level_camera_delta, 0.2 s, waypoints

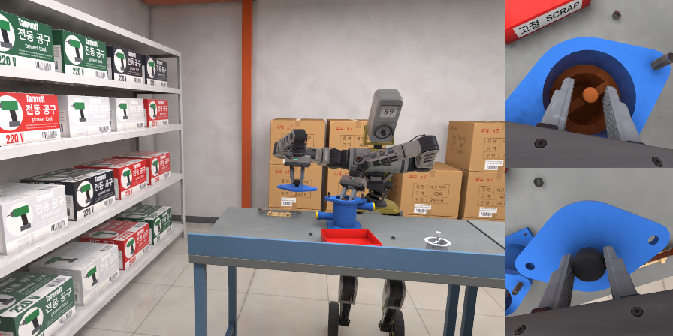R 205 336 1579, 1 100 0, -94 0 33, 33. L 427 422 1574, -44 78 -45, -71 0 70, 34. Base. Camera 1384, 0 17 99, 100 -1 0

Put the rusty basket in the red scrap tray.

R501496500500500500467 L501502500500500500500 B500500500
